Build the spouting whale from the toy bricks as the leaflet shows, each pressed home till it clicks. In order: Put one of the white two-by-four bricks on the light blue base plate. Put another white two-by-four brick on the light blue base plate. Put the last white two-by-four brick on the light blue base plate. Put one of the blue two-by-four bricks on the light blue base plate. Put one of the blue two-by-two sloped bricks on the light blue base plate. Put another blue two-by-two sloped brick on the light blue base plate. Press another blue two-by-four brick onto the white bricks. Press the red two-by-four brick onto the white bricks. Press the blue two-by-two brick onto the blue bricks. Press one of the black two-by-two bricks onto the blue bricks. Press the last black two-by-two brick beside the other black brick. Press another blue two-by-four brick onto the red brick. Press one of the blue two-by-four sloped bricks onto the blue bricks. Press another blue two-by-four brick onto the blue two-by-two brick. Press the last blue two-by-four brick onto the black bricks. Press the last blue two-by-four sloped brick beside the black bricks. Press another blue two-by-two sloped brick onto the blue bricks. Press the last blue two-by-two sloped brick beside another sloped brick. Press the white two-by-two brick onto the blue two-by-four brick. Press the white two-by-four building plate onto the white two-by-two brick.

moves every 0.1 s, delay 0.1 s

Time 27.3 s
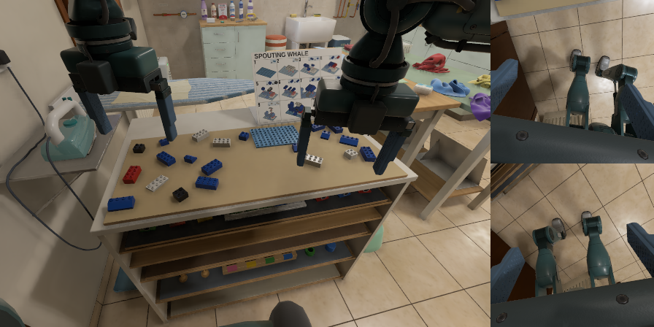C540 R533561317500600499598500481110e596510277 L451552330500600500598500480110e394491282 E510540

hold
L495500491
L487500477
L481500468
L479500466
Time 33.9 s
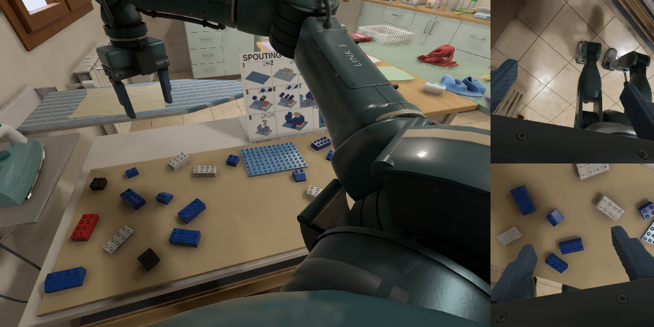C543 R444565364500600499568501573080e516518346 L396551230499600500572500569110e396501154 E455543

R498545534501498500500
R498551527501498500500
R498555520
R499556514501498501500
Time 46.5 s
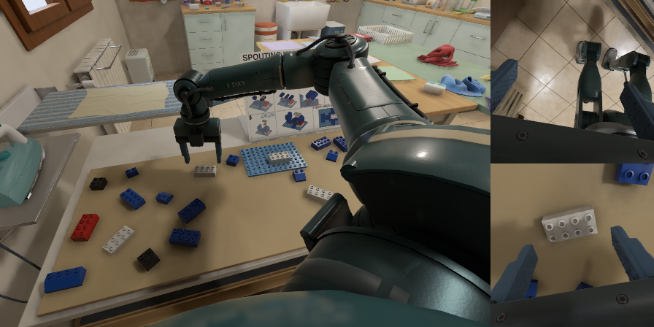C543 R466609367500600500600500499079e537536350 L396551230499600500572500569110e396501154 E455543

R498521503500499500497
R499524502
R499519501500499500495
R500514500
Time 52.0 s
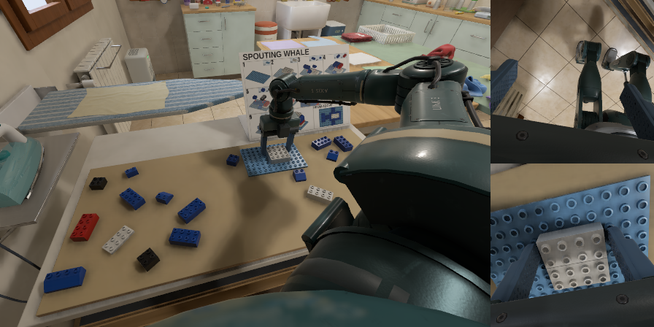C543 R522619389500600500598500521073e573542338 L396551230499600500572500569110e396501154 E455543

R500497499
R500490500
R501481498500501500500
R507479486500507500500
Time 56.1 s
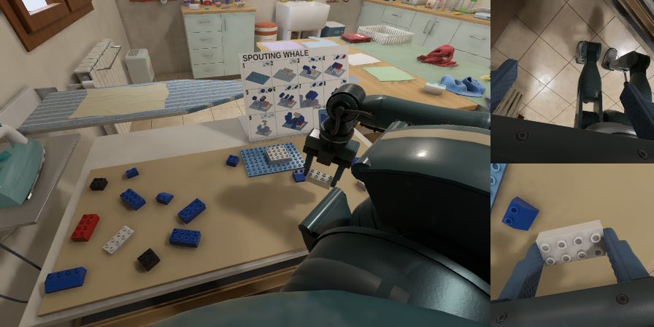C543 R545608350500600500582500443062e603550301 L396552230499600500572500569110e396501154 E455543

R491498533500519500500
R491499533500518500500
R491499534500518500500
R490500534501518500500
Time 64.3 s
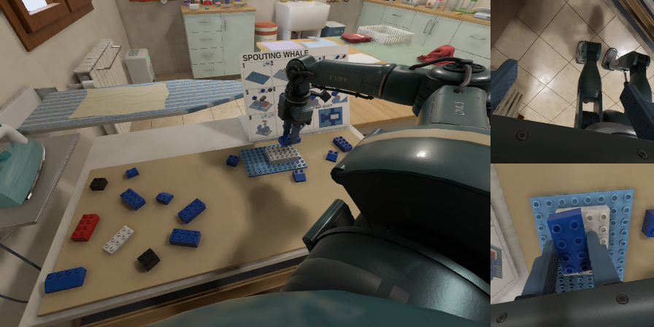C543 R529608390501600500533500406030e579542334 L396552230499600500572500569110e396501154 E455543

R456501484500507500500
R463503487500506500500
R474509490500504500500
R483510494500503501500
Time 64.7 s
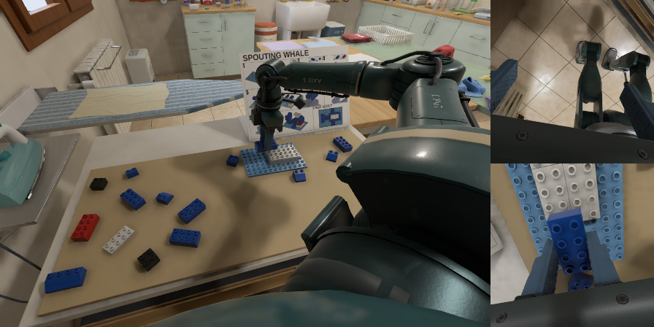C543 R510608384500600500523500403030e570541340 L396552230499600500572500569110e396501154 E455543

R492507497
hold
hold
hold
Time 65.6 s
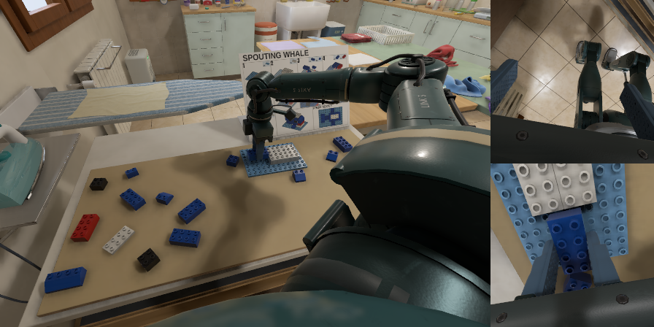C543 R506616382500600500521500402030e567542342 L396552230499600500572500569110e396501154 E455543

R501506500
R500504500
hold
hold
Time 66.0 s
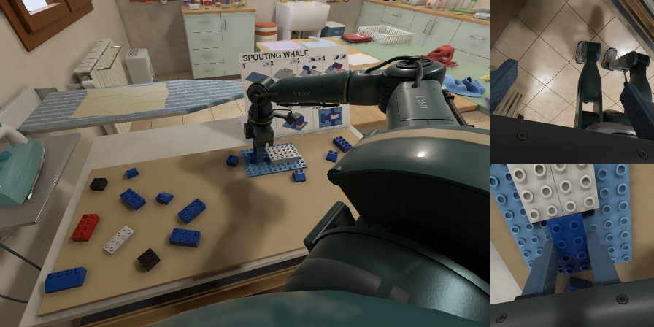C543 R507618382500600500521500402030e567543342 L396552230499600500572500569110e396501154 E455543

R500506500
R500510500
R500515500
R500520500
R500518500
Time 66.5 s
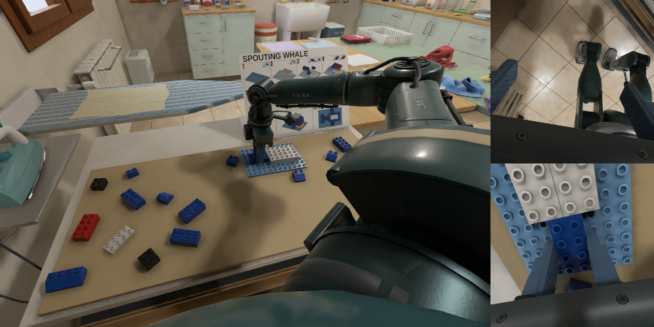C543 R507619383499600500521501402030e567543343 L396552230499600500572500569110e395501155 E455543

R501518500
R501518500499500499500
hold
hold
R500510500
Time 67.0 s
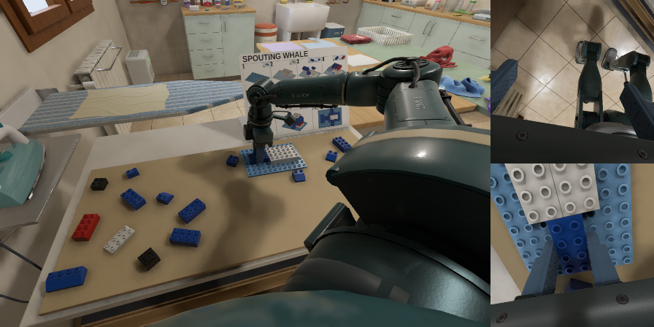C543 R507619383500600500521500402030e566544343 L396552230499600501572500569110e395501155 E455543

R500502500499500500511
R500501500
R500500500
hold
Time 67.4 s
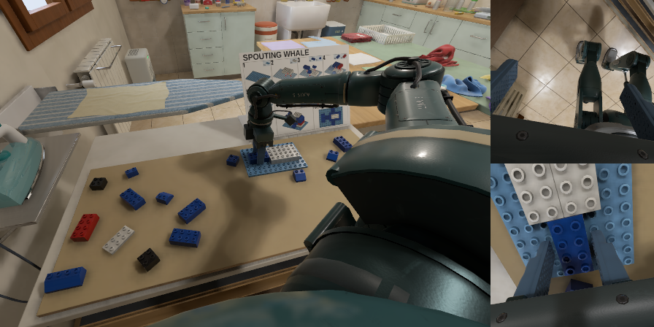C543 R507619382500600499521500402041e567543342 L396552230499600500572500569110e396501154 E455543

R500497500
R500490501
R498481499501499500500
R487478492501493500500
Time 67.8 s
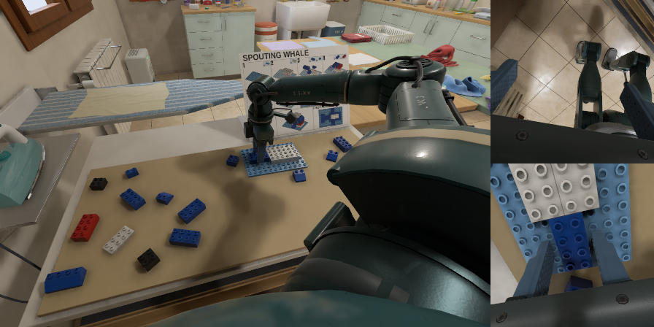C543 R507616382500600500521500402041e567543342 L396552230499600500572500569110e396501154 E455543

R474481484500487500506
R462487478500483499500e479493510 Le500500500
R456493475500482499500e474493511
R454497474500481500500e468497512
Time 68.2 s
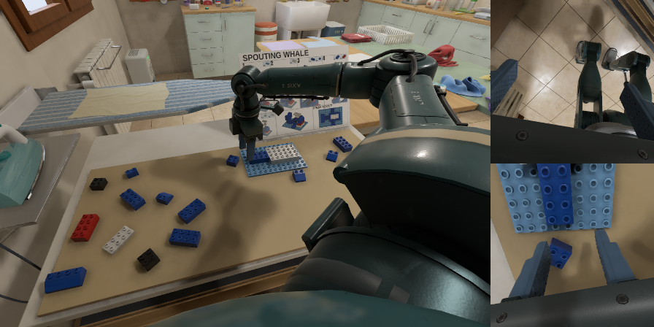C543 R495609375500600500539500408047e564541344 L396552230499600500572500569110e396501154 E455543

R455500473500481500500e466499511
R455500473500481500500e466498509
R454500473500481500500e463499508
R454500473500481500500e461498506
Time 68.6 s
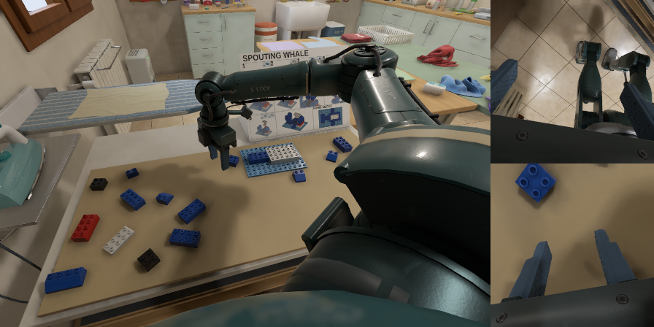C543 R475609364500600500563500422047e550540348 L396552230499600500572500569110e396500154 E455543

R455500473500481500500
R455500473500481500500
R455500474500481500500
R459500476500483500500
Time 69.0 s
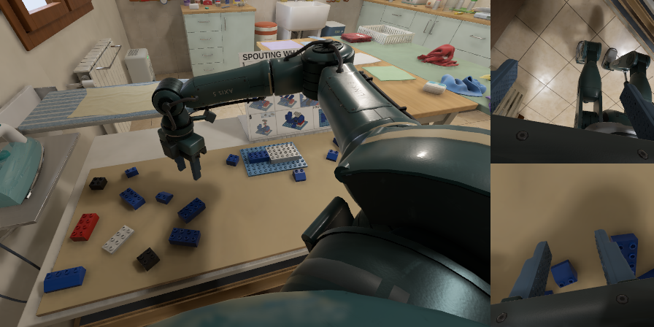C543 R454608352501600500584500446047e528539350 L396551230499600500572500569110e396500154 E455543

R465500479500486500500
R474500484500489501500
R481500489500492501500
R490500495
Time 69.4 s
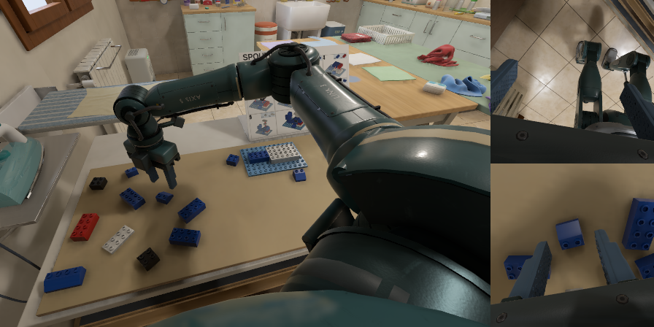C543 R443608345500600500592500460047e518539349 L396551230499600500572500569110e396500154 E455543

hold
R500500500
hold
R500502500500499500497
R500512499500498500497
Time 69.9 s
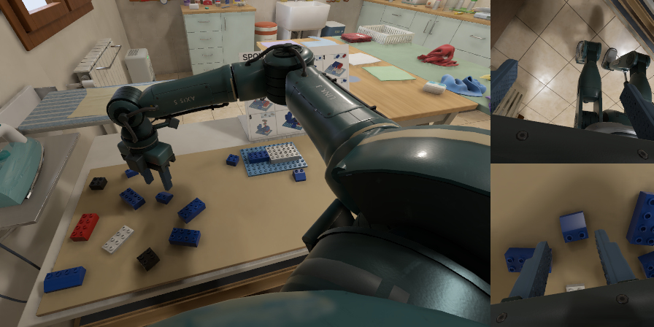C543 R441608345500600500592500461047e515540349 L396551230499600500572500569110e396500154 E455543

R501522498
R501525499500499500500
R500520500500499500495
R500515500
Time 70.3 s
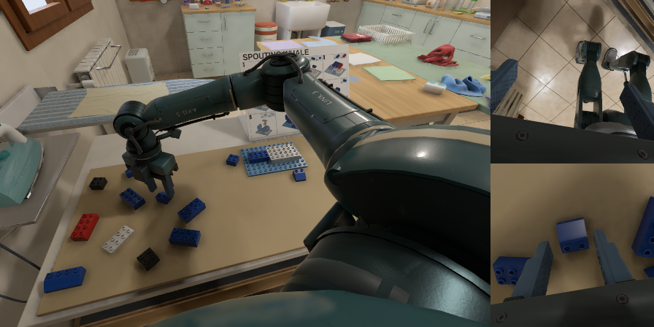C543 R441617344500600500593500464039e514544349 L396551230499600500572500569110e396500154 E455543

R500510500
R500506500
hold
hold
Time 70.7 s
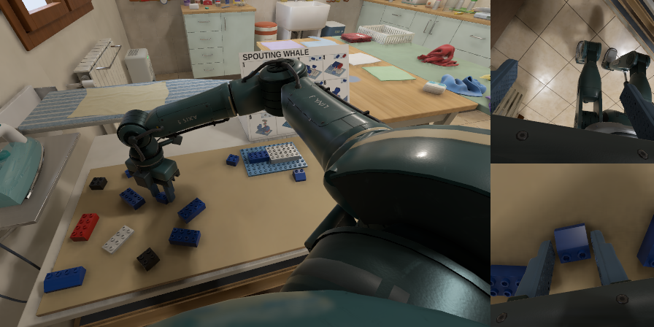C543 R441620344500600500593500464039e514545349 L396551230499600500572500569110e396500154 E455543

R500499500500500500480
hold
hold
hold
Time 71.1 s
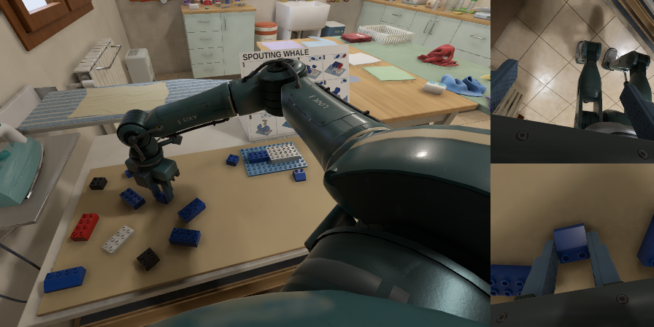C543 R441620344500600500593500464031e514545349 L396551230499600500572500569110e396500154 E455543

R500499500
R501491500
R502481501
R510475507500498500500e513485504
R520474514500495500500e524485505
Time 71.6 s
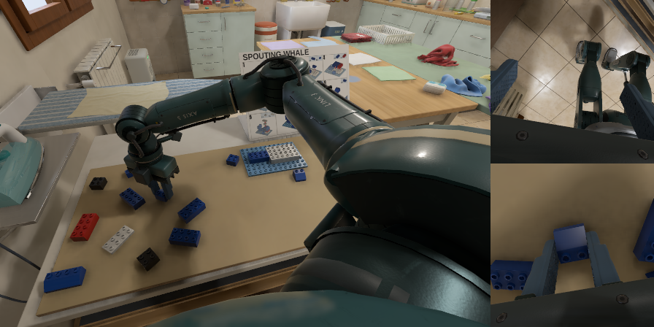C543 R442616344500600500593500464030e515543349 L396551230499600500572500569110e396500154 E455543

R532481522500492500500e534489505
R539489528499491500500e541493504
R543496530499491499500
R543498531500491499500
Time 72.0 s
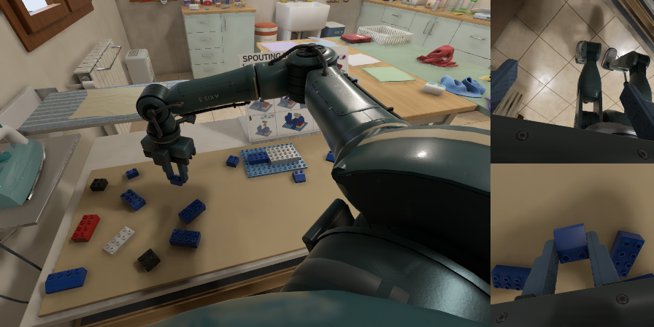C543 R454609352499600500596501473030e528539351 L396552230500600500572500569110e396501154 E455543

R543500530500491499500
R543500531500491500500
R544500531500491500500
R544501530500491500500
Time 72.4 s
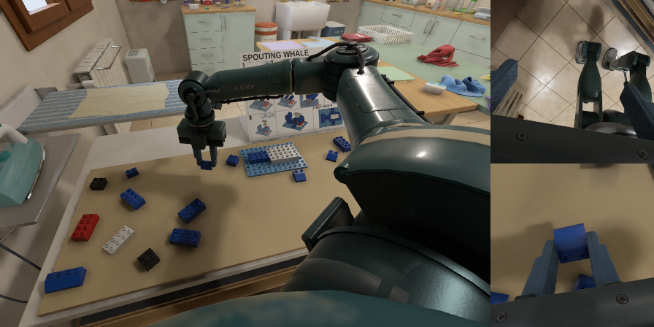C543 R472608365500600500599500486030e544540349 L396552230499600500572500569110e396501154 E455543

R543501530500491500500
R543500531501491499500
R543500531501491499500
R543500530500491500500
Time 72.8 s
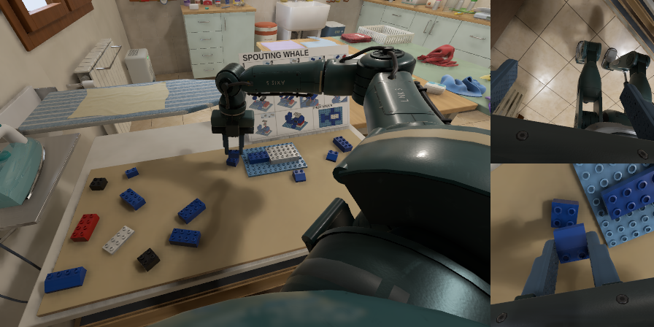C543 R490608378500600500600500499030e558541346 L396552230499600500572500569110e396501154 E455543

R544500531500491500500e519499491
R543500530500492500500e514499493
R538501527501492500500e511500495
R532503523501493499500e507501496
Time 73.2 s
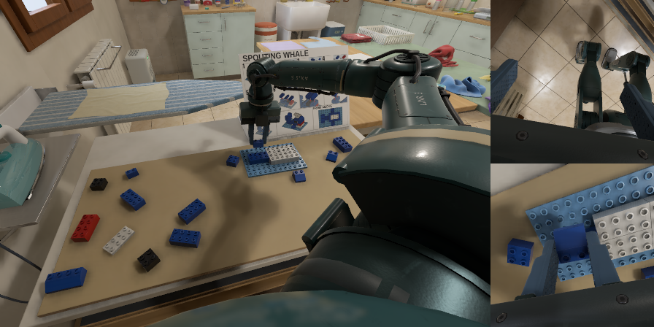C543 R509609390500600499599501512030e566541343 L396552230499600500572500569110e396501154 E455543

R524506517501495499500
R515509511500496500500
R507507505
hold
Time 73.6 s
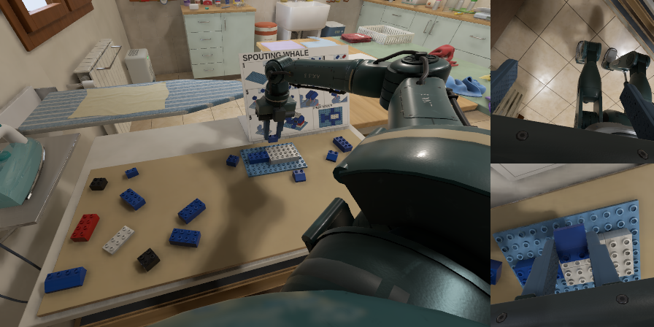C543 R519611397500600500598500520030e568542341 L396552230499600500572500569110e396501154 E455543

hold
hold
hold
R500507499
R500514498
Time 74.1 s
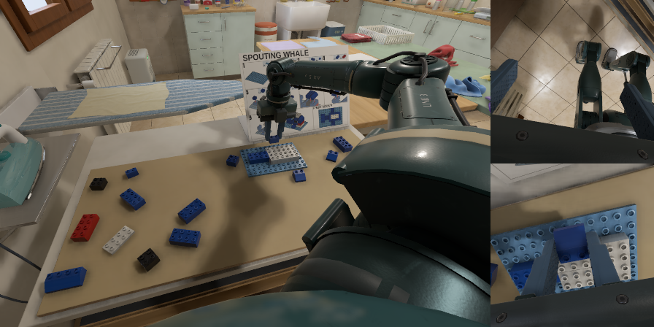C543 R520612398500600500598500521030e568542342 L396552230499600500572500569110e396501154 E455543

R500516497500499499500
R501512497
R500509498
R501507499
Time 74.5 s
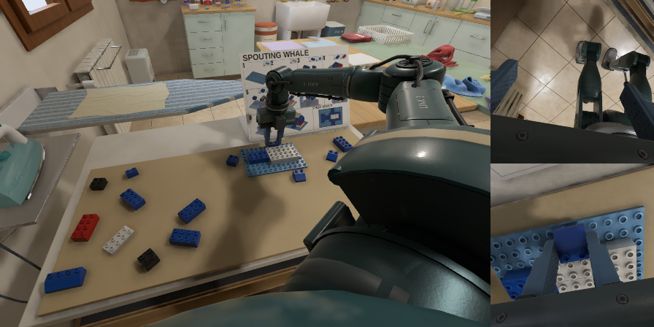C543 R520617397501600500598499522030e567543342 L396552230499600500572500569110e396501154 E455543

R500509500
R501512500
R501513500
hold
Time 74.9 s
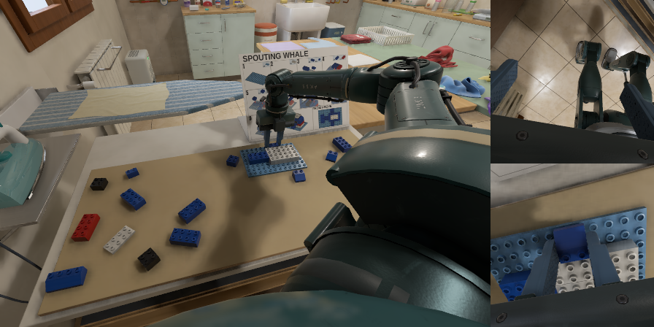C543 R520619398501600501598499521030e567543343 L396552230499600500572500569110e396501155 E455543

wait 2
R500505500
R500501500499500501511
R500500499
hold
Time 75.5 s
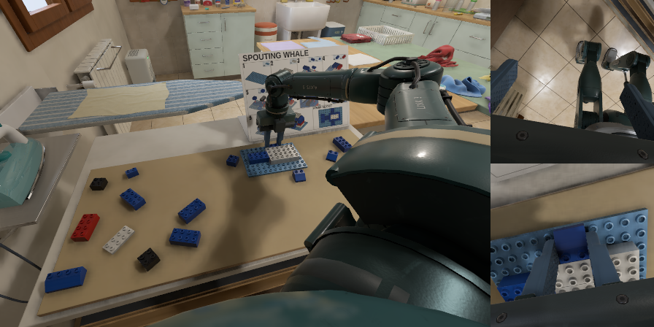C543 R520619397501600500598499521032e567543342 L396552230499600500572500569110e396501154 E455543

R500499500500500500500
R500498500
R500491500
R501483498
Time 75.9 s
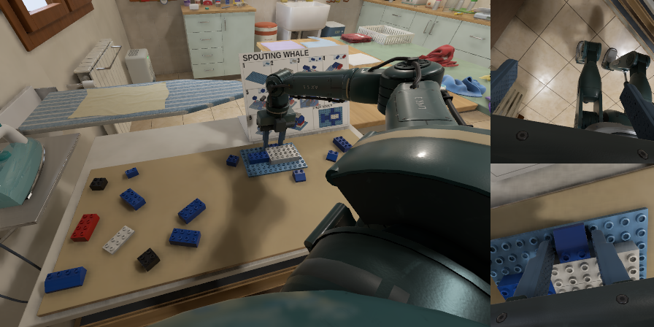C543 R520619397500600500598500521041e567543342 L396552230499600500572500569110e396501154 E455543

R505477490500501500500
R510477479500502500506
R516484468500503500500
R520492460500504500500
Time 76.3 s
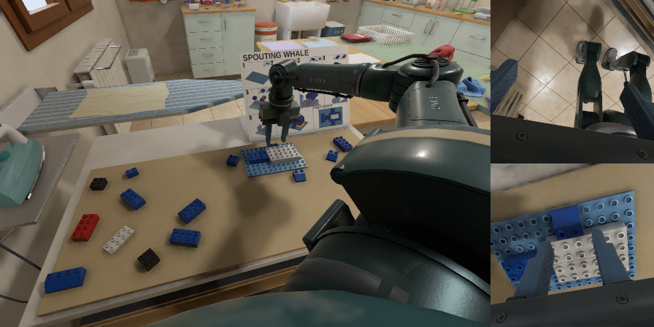C543 R522611392500600500598500520042e573542338 L396552230499600500572500569110e396501154 E455543

R522497457500504500500
R522499457499503500500
R520501461499503500500
R517501466499503500500e522505473
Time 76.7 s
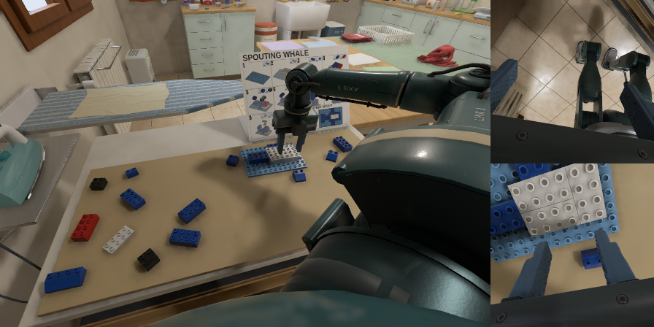C543 R530608375500600501599500515047e587543327 L396552230499600500572500569110e396501154 E455543

R513501474
R509500482499501501500
R505500490
hold
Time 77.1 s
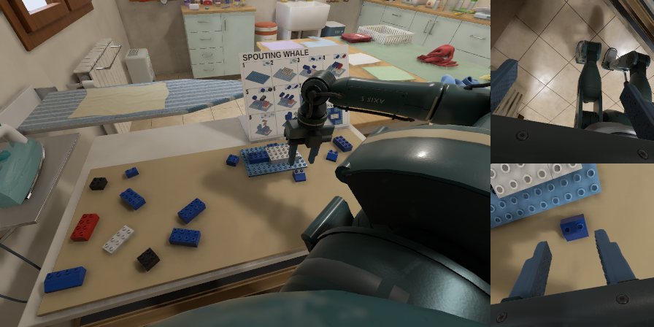C543 R536608364500600500599500512047e595544317 L396551230499600500572500569110e396501154 E455543

hold
hold
R500513501500497499497
R500525501500495499497
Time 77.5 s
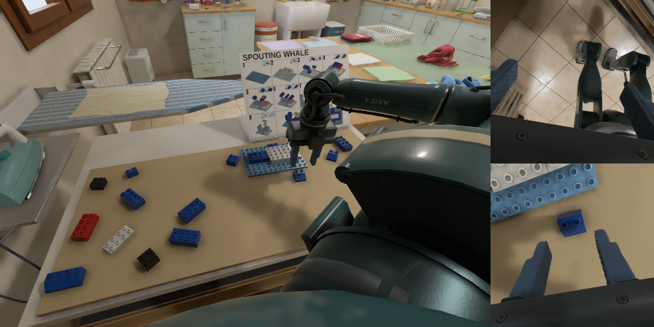C543 R537608363500600500599500512047e595544316 L396551230499600500572500569110e396501154 E455543

R500528501
R500521501
R500515500
R500510500
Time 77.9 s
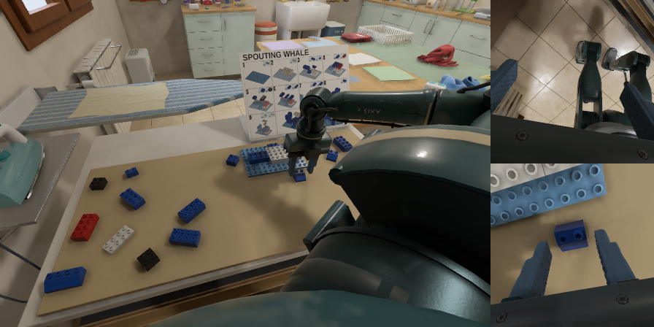C543 R537618363500600499599500516047e594543319 L396551230499600500572500569110e396501154 E455543

R500505500500500500495
hold
hold
R500500500500500500480
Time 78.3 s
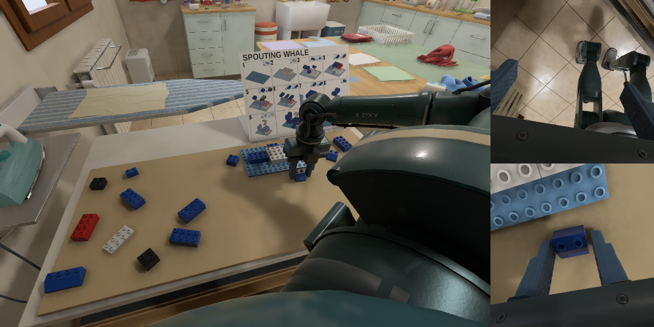C543 R537620363500600500599500516039e593543319 L396551230499600500572500569110e396501154 E455543

hold
R500500500
hold
R500498500
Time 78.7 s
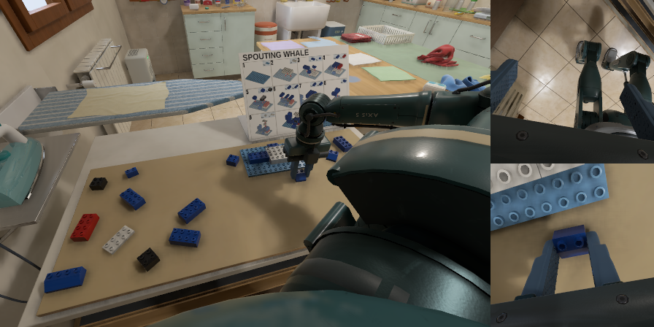C543 R537620363500600500599500516030e593543319 L396551230499600500572500569110e396501154 E455543

R500490500
R499480500
R493472505500499500500
R487471511500498500500
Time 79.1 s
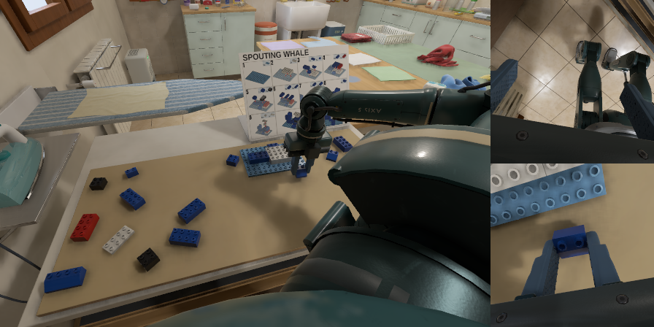C543 R536615363500600500599500516030e594543319 L396551230499600500572500569110e396501154 E455543

R479481518500497500500
R474495521
R478506518500498500500
R487510511
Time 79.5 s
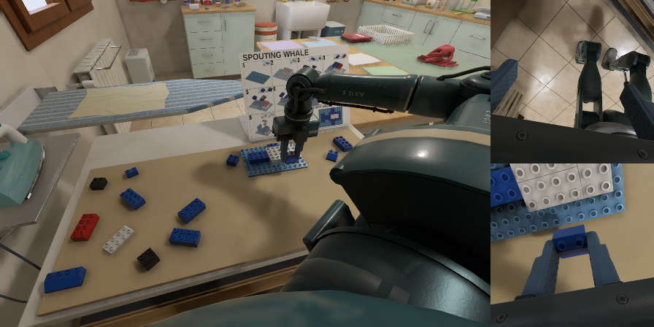C543 R527609371500600499598500519030e588542326 L396551230499600500572500569110e396501154 E455543

R495508505
hold
hold
hold
R500507501
